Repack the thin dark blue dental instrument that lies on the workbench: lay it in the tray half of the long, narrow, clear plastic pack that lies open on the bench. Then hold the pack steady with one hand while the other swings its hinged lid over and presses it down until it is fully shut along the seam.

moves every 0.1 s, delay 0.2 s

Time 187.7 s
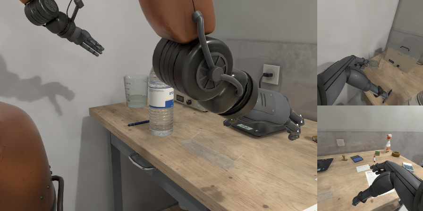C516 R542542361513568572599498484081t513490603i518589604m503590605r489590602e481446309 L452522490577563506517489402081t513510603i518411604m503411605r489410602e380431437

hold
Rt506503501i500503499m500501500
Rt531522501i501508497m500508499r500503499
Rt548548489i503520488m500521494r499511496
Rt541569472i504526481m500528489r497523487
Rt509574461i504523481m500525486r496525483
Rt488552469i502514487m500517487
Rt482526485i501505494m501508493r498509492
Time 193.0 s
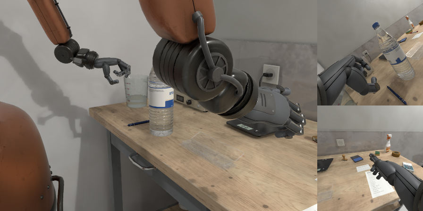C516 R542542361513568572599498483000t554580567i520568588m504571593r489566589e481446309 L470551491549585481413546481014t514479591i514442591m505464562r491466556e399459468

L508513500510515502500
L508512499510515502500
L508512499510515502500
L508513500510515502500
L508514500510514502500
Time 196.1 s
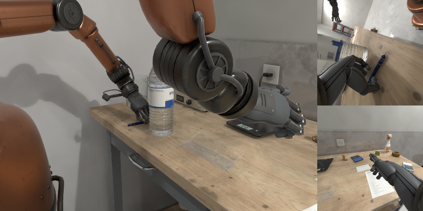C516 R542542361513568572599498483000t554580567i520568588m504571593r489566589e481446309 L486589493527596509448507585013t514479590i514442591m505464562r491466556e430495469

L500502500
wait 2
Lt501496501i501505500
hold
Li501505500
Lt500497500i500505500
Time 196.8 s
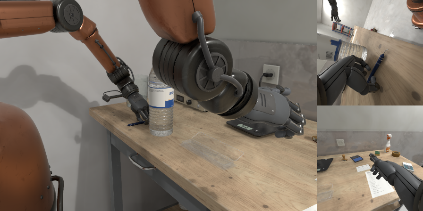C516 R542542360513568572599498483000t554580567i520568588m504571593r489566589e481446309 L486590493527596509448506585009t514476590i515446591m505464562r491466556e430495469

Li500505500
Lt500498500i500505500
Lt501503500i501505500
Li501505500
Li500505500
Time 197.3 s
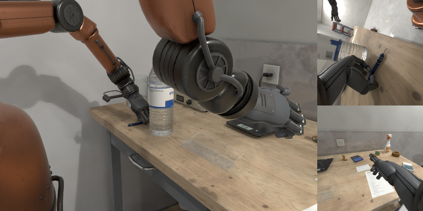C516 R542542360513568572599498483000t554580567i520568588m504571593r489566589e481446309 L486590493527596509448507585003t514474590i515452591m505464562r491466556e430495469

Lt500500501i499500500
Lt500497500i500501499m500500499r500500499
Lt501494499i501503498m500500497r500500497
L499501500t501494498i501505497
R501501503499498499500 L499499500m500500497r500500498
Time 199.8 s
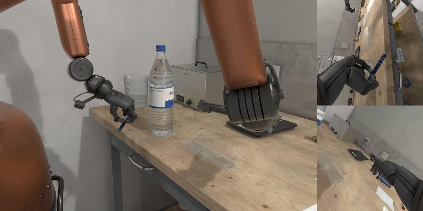C516 R552563394505592540559465573000t554580567i520568588m504571593r489566589e501470328 L476576456511594533401506515002t515473590i516456592m505463554r491464548e428460454

R505515518493486492500 L528499467502482499500r500500501
R504514516494488493500 L533499468501482499500
R502509511496492495500 L536500470501483499500
R501505506497495497500 L538501472501484500500
R501502502 L541501476501485500500e521512459
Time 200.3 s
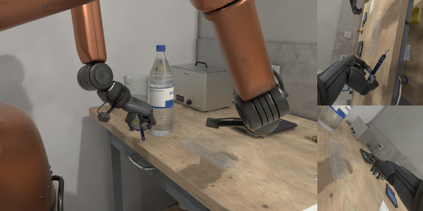C516 R555571402510595530536469588000t554580567i520568588m504571593r489566589e503477336 L490576441501593537401508485002t515473590i516456592m505463556r491465550e444460435

R500500501 L543502480501486499500e518516466
L543503485500487499500
L542504491500489499500
L541505498501490500500
L539507504501491500500
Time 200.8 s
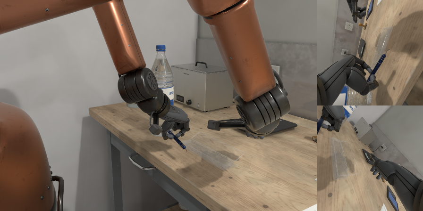C516 R555571403510595529533470589000t554580567i520568588m504571593r489566589e504478338 L513577430492592538409509460002t515473590i516456592m505463556r491465550e456468414

L533508505500494499500
L524508505500496499500
L514506503
L507504501
hold
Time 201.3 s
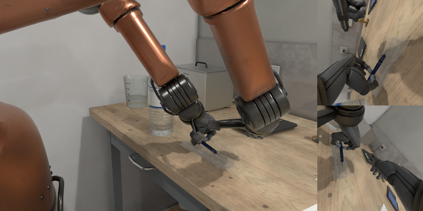C516 R555571403510595529533470589000t554580567i520568588m504571593r489566589e504478338 L531582432488592538414510449002t515473590i516456592m505463556r491465550e463484410

hold
L500500500
hold
hold
L499500501
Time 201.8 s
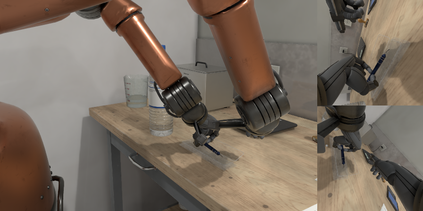C516 R555571403510595529533470589000t554580567i520568588m504571593r489566589e504478338 L532582432488592538414510449002t515473590i516456592m505463556r491465550e463485410

L499501501
L499503502500499500500
L499504502
L499505501
L499505500
L500505500
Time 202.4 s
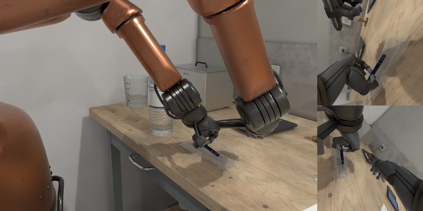C516 R555571403510595529533470589000t554580567i520568588m504571593r489566589e504478338 L531584433488592538415510449002t515473590i516456592m505463556r491465550e463486411

L500504500
hold
Li501502499
Lt500499500i500501500
Lt500501500i500499500
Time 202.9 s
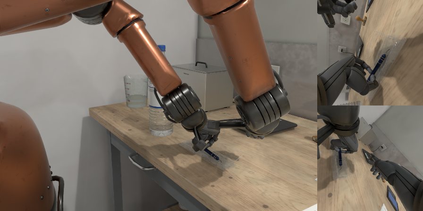C516 R555571403510595529533470589000t554580567i520568588m504571593r489566589e504478338 L531586433488592538415510448002t515473590i516456592m505463556r491465550e464488410

Lt500504500i499497500
Lt500506501i499495499
Lt500507500i499490499m500501503r500501503
Lt499504500i499492500r500501504
Lm500500505r500501504
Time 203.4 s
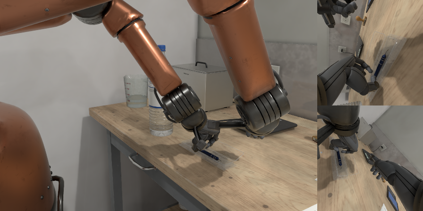C516 R555571403510595529533470589000t554580567i520568588m504571593r489566589e504478338 L531586433488592538415510449007t515477591i515452592m505463556r491465550e464488410

L499499500t499500500i500498500
L499498500t500499500i500500499m500500503r500500502
L500498500t500497499i500503499m500500501
L500498500t501494498i501506498m500500497r500500498
Lt500499500i500500501m500500501r500500501
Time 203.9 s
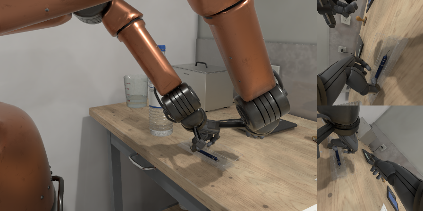C516 R555571403510595529533470589000t554580567i520568588m504571593r489566589e504478338 L531586433488592538415510449014t514481590i515444591m505463561r491466554e464488410

Lt500499501i499497501r500500501
Lt500500501i499496501m500500502
hold
hold
L500497500
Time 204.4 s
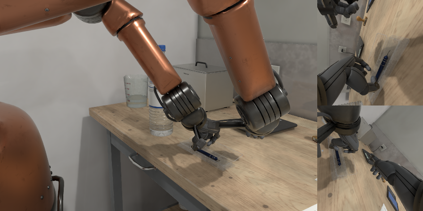C516 R555571403510595529533470589000t554580567i520568588m504571593r489566589e504478338 L531585433488592538415510449010t514477590i514444591m505464562r491466555e463487411

L499493500t500502500i500498500
L497490499498502499500
L494488498496505498500i500499500
L490488498493509497500
L486490497491512496500
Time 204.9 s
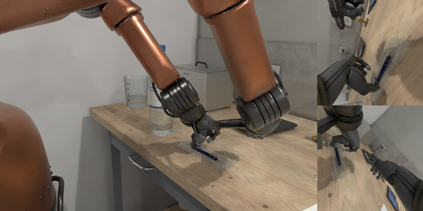C516 R555571403510595529533470589000t554580567i520568588m504571593r489566589e504478338 L530582433490592537414510450013t514478590i514442591m505464562r491466555e463485411

L483492496489514496500
L481493496488515496500
R499501502 L481494496488515496500
R498502506 L482495496489515496500
R496505515 L482498496489515496500
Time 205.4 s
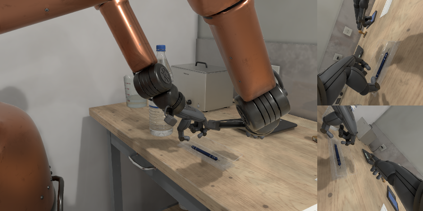C516 R555571403510595529533470589000t554580567i520568588m504571593r489566589e504478338 L522578430503598519405509470013t514478590i514442591m505464562r491466555e456471421

R494507523 L481500495488515496500
R492510528500499499500 L480502495488515496500
R491511530 L480503495489515495500
R490511531 L480504495489515495500e467527551
R491511529499500500500 L480504495488515496500
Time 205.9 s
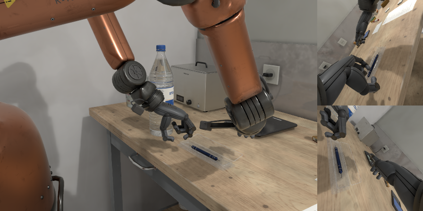C516 R552576414511595529532469590000t554580567i520568588m504571593r489566589e504482343 L512578426512599495401512495013t514478590i514442591m505464562r491466555e444472447

R493509524 L481504495488515496500
R495506517 L482504495489514496500
R498503509 L487503496492510497500
L491502498495507498500
hold
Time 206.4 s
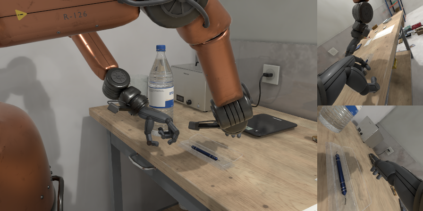C516 R548580427511595528532470590000t554580567i520568588m504571593r489566589e503488352 L502580422516595471404521518013t514478590i514442591m505464562r491466555e425489471

R500499499
hold
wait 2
Lt511495502i499492504m500500505r500501501
Lt530480500i500474508m498491526r500500515
Lt539464491i503455501m497455542r498481539
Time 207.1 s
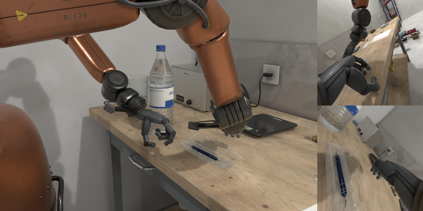C516 R548580427511595528532470590000t554580567i520568588m504571593r489566589e503489352 L500580421515593468405523522013t515478590i514442592m505464563r491466556e420494474

Lt530453478i505452489m498418523r495438539
Lt504452471i507468486m500419494r494416510
Lt494468477i506486490r496434487
Lt490484489i504493493
Lt494494496i502495495m501495495r500491491
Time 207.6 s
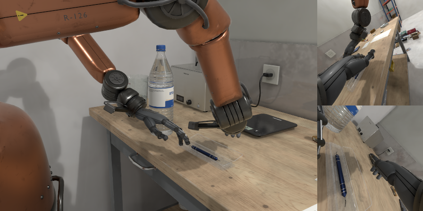C516 R549580427511595528532470590000t554580567i520568588m504571593r489566589e503489352 L500580421515593468405523522026t554419566i520384586m503376590r485388591e420494474

R499500500 Lt495497500r500497496
R499502500 L501505499502499499500r500498498
R499504501 L503511499506498498500t498500502
R500507501 L506518498509498498500t499500501
R500509501 L507522497512497497500
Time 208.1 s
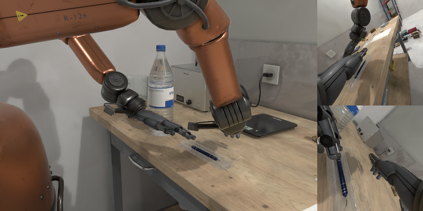C516 R548581427511595528532470590000t554580567i520568588m504571593r489566589e503489352 L501582421517594470405524521025t547413562i522379581m504371585r485378581e421495474

R499510501 L507523498512497497500
R498510502 L507521499511497497500t499499499
R499509501500499499500 L505514499508498498500t500500499
R499509501 L504507500505499499500t501500499
R499508500 L503503501t501500500
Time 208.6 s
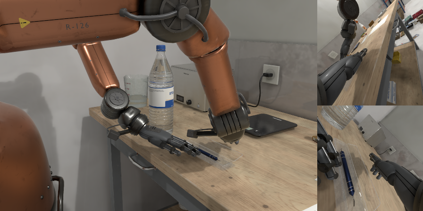C516 R548587428511595528531470590000t554580567i520568588m504571593r489566589e503494354 L505594421523597491405524521025t546412563i522379581m504371585r485378582e435496465

R499507500 L502502501
R497506499 L501503501
R496503498 L501504501t501500500
R495500497 L500504501t499500500
R495498496 L500504500t501500500
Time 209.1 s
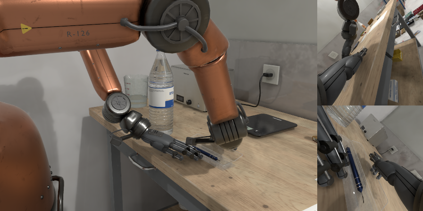C516 R547590428511595528531470590000t554580567i520568588m504571593r489566589e503497354 L506596422523597493405524522025t547413562i522379581m504371585r485378582e436497464

R495496496
R496493497
R496492498 Lt499500500
R495492498 Lr500503503
R495494498
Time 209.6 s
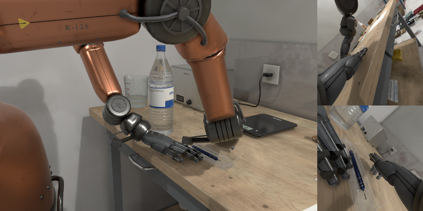C516 R545588426511595528531470590000t554580567i520568588m504571593r489566589e504494353 L506597422524597493405525521026t548413562i522379581m504371585r485376579e436499465

R495494497 Lt498499500r500504505
R495495497 Lr500503504
R495496497 Lr500504505
R495497496 Lt501501500
R495498496 Lt501500500r500505505
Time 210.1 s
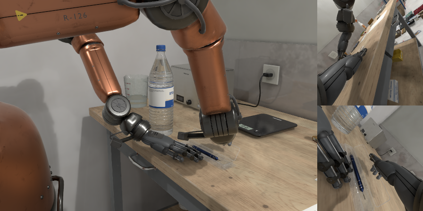C516 R542585425511595528531470590000t554580567i520568588m504571593r489566589e503489352 L506597422524597493406525521025t546412562i522379581m504371585r485376580e436499465

R495498497
R494499496 Lr500506506
R494500496 Lt499500500r500505506
R493501496
R492501496
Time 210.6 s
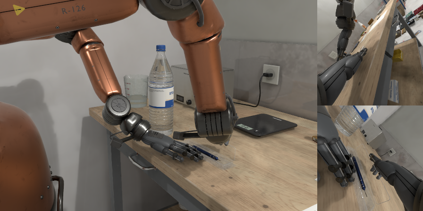C516 R539584423511595528531470590000t554580567i520568588m504571593r489566589e503486352 L506596422524597493406525522025t547413562i522379581m504371585r485377580e436499465

R492502495 Lr500506507
R492501493
R491501490
R489502488
R489503486
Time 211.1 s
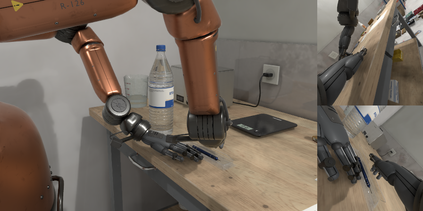C516 R535585420511595528531470590000t554580567i520568588m504571593r489566589e502484351 L506596422524597493406525522025t546413562i522379581m504371585r485377581e436499465

R491505487
R494506490
R497507494 Lr500506506
R499509497 L499503500
R499511498 L500504500
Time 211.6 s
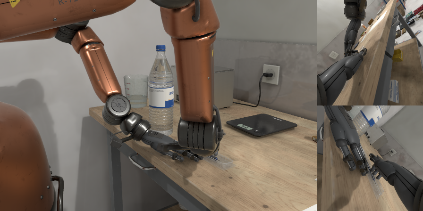C516 R530588413511595528531470590000t554580567i520568588m504572593r489566589e502483349 L506596422524597493406525522025t546413562i522379581m504371585r485377581e436499465

R499514499m500497502 Lr500508507
R499517499 L501504501r500508508
R499519498498500502500 Lr500508508
R499520498m501496505 Lr500504504
R499522497m501496506
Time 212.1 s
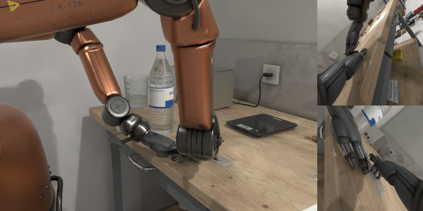C516 R530589414513594531530467589000t554580567i520568588m504573590r489566588e503486350 L506597422524597493406525522025t546413562i522379581m504371585r485381584e436500465

Rr500501503
Rm500495507 Lr500503503
Rm500495508
Rm500495509r500500503
Rr500500504 Lm499501501r500502503
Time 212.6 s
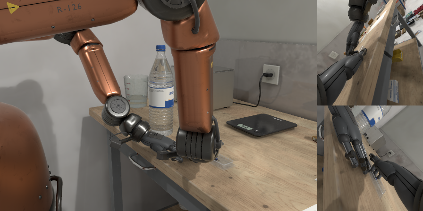C516 R531590414514593533530465589000t554580567i520568588m505572589r489566587e503487350 L506597422524597493406525522025t546413562i522379581m504371585r485381584e436500465

R498520497m499495510
R498518497 Lr500501502
R498515497m499496510 Lr500501501
R498511497
R498508497r500501500 L501500501m500502502r499501501
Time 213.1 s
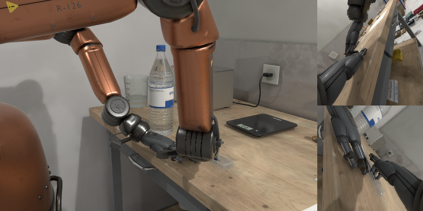C516 R531589414514594533530465589000t554580567i520568588m504571592r489565590e503486349 L506597422524597493406525522025t546413562i522379581m503371585r485379583e436500465

R498504498r500500498 L500497500r499501501
R498500498m500497504 L499495500
R498495498m500498503 L496492500r499500500
R496488497m500497500 L492489501m500499500r500499498
R494481496m500499497 L489487503m500499499
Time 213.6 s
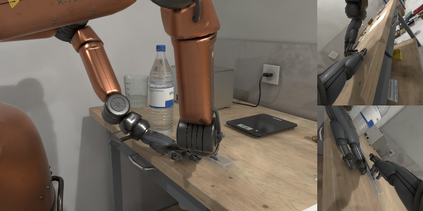C516 R530586413511595529531469590000t554580567i520568588m504570600r489566589e503482348 L505595422523597493405524521024t546413562i522379581m503372587r485380584e435497465

R492480494m500502495 L487486506r501499498
R490482491m500503495 L485486508
R489485488 L484487508m500501500
R489487488e494484495 L485488507m500501500
R492491490 L489491504m500497496
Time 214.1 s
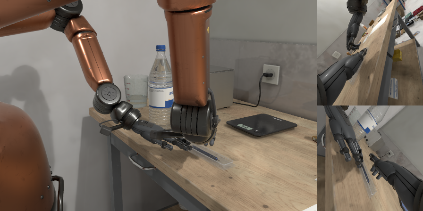C516 R526578409511595528531470590000t554580567i520568588m504570594r489566589e500474346 L499589424523597493405524521024t546413562i522379581m503374589r485379582e431491467

R495495494 L494495503
R498498497 L498498502
L499499500
hold
hold
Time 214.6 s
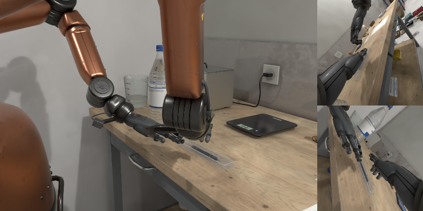C516 R523574406511595528531470590000t554580567i520568588m504571593r489566589e498468343 L495585426523597493405524521024t546413562i522379581m503374589r485379581e426487469

Lm500501500
Lm500497497
hold
hold
Lm500500499
Lm500500499
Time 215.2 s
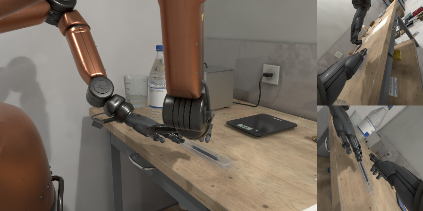C516 R523574406511595528531470590000t554580567i520568588m504571593r489566589e498468343 L495585426523597493405524521025t546413562i522379581m503372587r485379581e426486469

Lm500500499
Lm500497496
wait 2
Lm500501500
Lm500498497
Lm500497496
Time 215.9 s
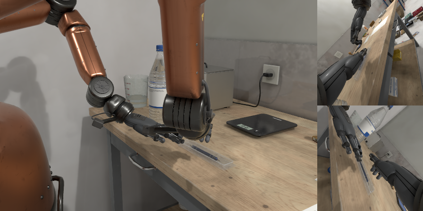C516 R523574406511595528531470590000t554580567i520568588m504571593r489566589e498468343 L495585426523597493405524521024t546413562i522379581m503374589r485379581e426486469

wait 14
Lm500501500
Lm500497496
hold
hold
Lm500497496
hold
Lm500501500
Lm500497497
hold
hold
Lm500500499
Lm500500499
Lm500500499
Lm500501500
Lm500497496
hold
hold
hold
hold
hold
hold
hold
hold
hold
Lm500501500
Lm500497496
hold
hold
Lm500497496
hold
Lm500501500
Lm500497497
hold
hold
Lm500500499
Lm500500499
Lm500500499
Lm500501500
Lm500497496
hold
hold
hold
hold
hold
hold
hold
hold
hold
Lm500501500
Lm500497496
hold
hold
hold
hold
Lm500501500
hold
Lm500497496
hold
hold
hold
hold
hold
hold
Lm500501500
Lm500497496
hold
hold
hold
hold
Lm500501500
Lm500498497
hold
Lm500496495
hold
hold
hold
hold
hold
hold
hold
hold
hold
hold
hold
hold
Lm500501500
Lm500497496
hold
hold
hold
hold
Lm500501500
Lm500498497
hold
hold
hold
hold
Lm500497496
hold
hold
hold
hold
Lm500501500
Lm500497496
hold
hold
Lm500497496
hold
Lm500501500
Lm500497497
hold
hold
Lm500500499
Lm500500499
Lm500500499
Lm500501500
Lm500497496
done
